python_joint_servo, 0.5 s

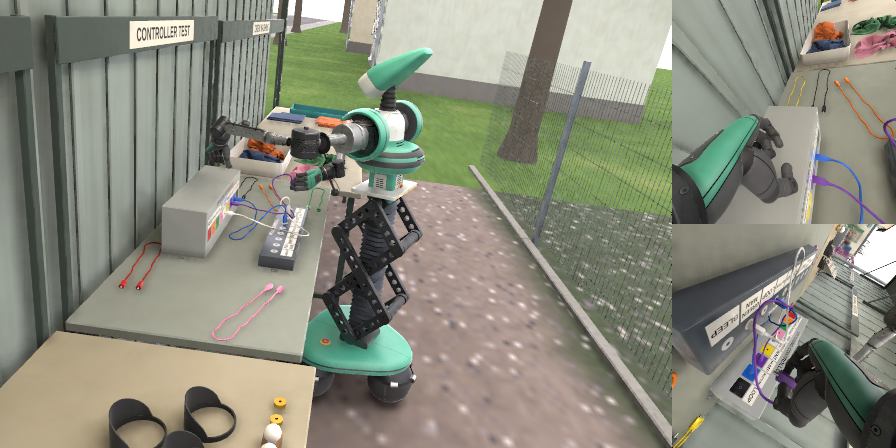R joints 67 11 -109 119 -21 -56 2, 310 212 968, 91 32 -25, -35 93 -11, 3, tips 17 34 106, 18 58 108, 7 45 63, -10 43 56, -22 42 51. L joints 88 81 -87 82 123 -65 -31, 484 413 1040, -16 -26 -95, -87 50 1, 14, tips 17 -26 106, 17 -68 108, 6 -43 74, -10 -41 66, -21 -39 60. Torso joints 317. Base. Camera -731 2049 1646, 38 -85 -36, -88 -45 13
right.servo_j([1.161, 0.190, -1.905, 2.071, -0.358, -0.985, 0.026])
right.gripper.move(0.003)
right.move_thumb(0.017, 0.034, 0.106)
right.move_index(0.018, 0.058, 0.108)
right.move_middle(0.007, 0.045, 0.063)
right.move_ring(-0.010, 0.043, 0.056)
right.move_little(-0.022, 0.042, 0.051)
left.servo_j([1.542, 1.408, -1.518, 1.427, 2.151, -1.127, -0.547])
left.gripper.move(0.014)
left.move_thumb(0.017, -0.026, 0.106)
left.move_index(0.017, -0.068, 0.108)
left.move_middle(0.006, -0.043, 0.074)
left.move_ring(-0.010, -0.041, 0.066)
left.move_little(-0.021, -0.039, 0.060)
torso.move(0.317)
base.move(0.000, 0.000, 0.000)

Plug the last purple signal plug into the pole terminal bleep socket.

right.servo_j([1.161, 0.190, -1.903, 2.073, -0.356, -0.988, 0.024])
right.gripper.move(0.000)
right.move_thumb(0.015, 0.041, 0.102)
right.move_index(0.020, 0.050, 0.104)
right.move_middle(0.007, 0.045, 0.064)
right.move_ring(-0.010, 0.043, 0.057)
right.move_little(-0.021, 0.041, 0.052)
left.gripper.move(0.015)
